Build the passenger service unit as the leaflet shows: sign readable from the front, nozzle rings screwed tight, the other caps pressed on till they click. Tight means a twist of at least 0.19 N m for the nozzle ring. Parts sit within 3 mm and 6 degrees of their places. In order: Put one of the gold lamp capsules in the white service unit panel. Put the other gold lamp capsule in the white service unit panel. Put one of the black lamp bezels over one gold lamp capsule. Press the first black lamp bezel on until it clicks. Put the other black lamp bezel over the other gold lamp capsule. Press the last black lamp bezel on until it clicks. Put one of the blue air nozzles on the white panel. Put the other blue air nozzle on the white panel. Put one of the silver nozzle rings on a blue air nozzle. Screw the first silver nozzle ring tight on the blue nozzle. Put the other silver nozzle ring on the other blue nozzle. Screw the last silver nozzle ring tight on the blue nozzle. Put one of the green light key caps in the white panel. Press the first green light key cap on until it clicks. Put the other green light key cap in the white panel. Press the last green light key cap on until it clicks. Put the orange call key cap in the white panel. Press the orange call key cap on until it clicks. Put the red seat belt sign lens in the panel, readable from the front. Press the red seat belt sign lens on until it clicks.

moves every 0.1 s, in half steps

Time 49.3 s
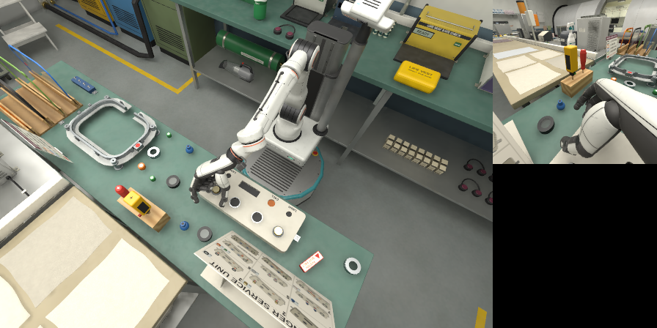C561 R465710330491581442401500516049t521518676i521615678m509562605r486557594l470555584e554645452

R467520425504458502500
R471524434504466502500
R482522452502478501500
R491518473499488502500
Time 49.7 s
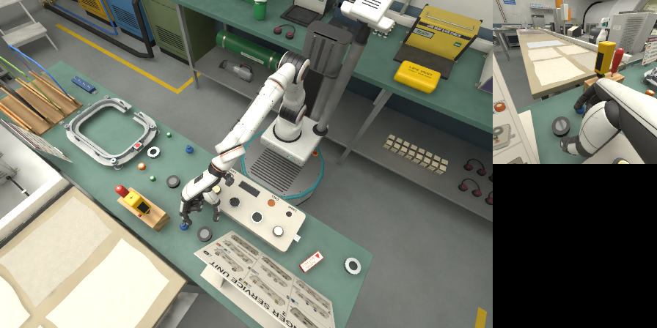C561 R459716313509584447401501485049t521518676i521615678m509562605r486557594l470555584e545649440

R497510489
hold
hold
R501498503
